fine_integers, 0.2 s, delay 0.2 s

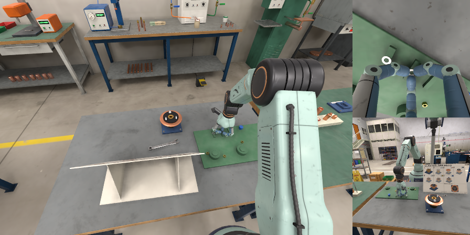R 507 -160 877, 0 0 -100, -1 -100 0, 10, tips 0 -12 133, 11 7 133, -12 7 133. Base. Camera 49 195 1551, 67 -13 -73, -18 -98 0
50693,-15982,87731,31371,-219,29,970,0,-1180,13290,1146,671,13263,-1164,678,13264,0,0,0

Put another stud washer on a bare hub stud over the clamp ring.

50689,-15928,89357,31383,-220,8,0,0,-869,13063,732,380,12939,-663,386,12935,-24,6,-3
